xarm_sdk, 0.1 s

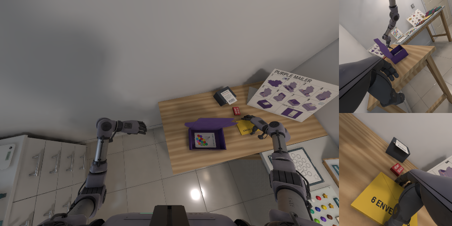R 443 -599 11, 4 1 -100, 97 24 5, 96, tips 15 -20 119, 26 106 124, 5 108 125, -16 108 121, -39 100 104. L 364 191 121, 1 -26 -96, -3 96 -26, 42, tips 15 -19 125, 23 -75 126, 5 -75 125, -13 -75 122, -34 -76 109. Base. Head 0 69. Camera 216 0 856, 36 0 -93, 0 -100 0
right.set_servo_cartesian([443.0, -598.9, 10.6, 177.4, -0.1, 104.0])
right.set_gripper_position(850)
right.move_thumb(15.4, -19.5, 119.3)
right.move_index(26.0, 105.9, 124.3)
right.move_middle(5.0, 107.5, 124.6)
right.move_ring(-16.2, 107.6, 121.2)
right.move_little(-39.3, 100.1, 104.2)
left.set_servo_cartesian([363.6, 191.5, 120.8, -164.7, -0.1, -178.5])
left.set_gripper_position(371)
left.move_thumb(15.4, -18.5, 124.7)
left.move_index(23.0, -75.4, 125.5)
left.move_middle(5.0, -75.5, 125.3)
left.move_ring(-13.3, -75.3, 121.7)
left.move_little(-34.2, -76.1, 109.4)
base.move(0.0, 0.0, 0.0)
head.move(0.1, 68.8)

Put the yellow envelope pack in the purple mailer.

right.set_servo_cartesian([441.9, -598.8, 9.5, 177.5, -0.1, 103.9])
right.set_gripper_position(826)
right.move_thumb(15.3, -14.3, 121.6)
right.move_index(26.0, 104.9, 124.3)
right.move_middle(5.0, 103.8, 124.9)
right.move_ring(-15.4, 103.1, 121.5)
right.move_little(-38.3, 97.1, 106.3)
left.set_servo_cartesian([363.0, 191.6, 120.5, -164.7, -0.1, -178.5])
left.set_gripper_position(369)
left.move_thumb(15.3, -18.7, 124.7)
left.move_index(23.3, -75.3, 125.5)
left.move_middle(5.0, -76.1, 125.2)
left.move_ring(-13.4, -75.6, 121.7)
left.move_little(-34.5, -76.1, 109.3)
head.move(0.0, 68.8)
